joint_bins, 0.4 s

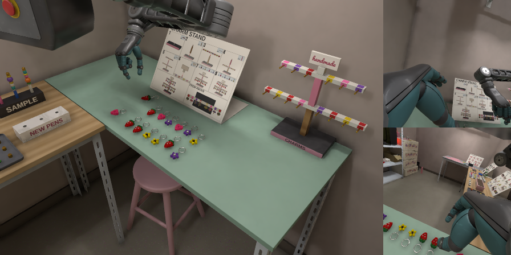R joints 58 32 -88 104 103 -97 -83, 270 -98 202, -18 -26 -95, -95 30 9, 23, tips 14 21 124, 15 73 126, 6 44 74, -10 40 66. L joints -52 4 40 140 109 -69 -29, 242 254 328, 15 -84 -52, -92 7 -38, 96, tips 15 12 123, 21 -106 124, 4 -106 125, -13 -107 122. Torso joints 516. Base. Camera -551 -703 724, 72 33 -61, 41 -91 0

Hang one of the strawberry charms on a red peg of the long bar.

120 145 112 151 100 124 75 60 128 128 128 128 128 128 128 128 128 128 128 128 128 128 128 128 128 128 128 255 128 128 128 128 128 128 128 128 128 128 128 128 128 128 128 128
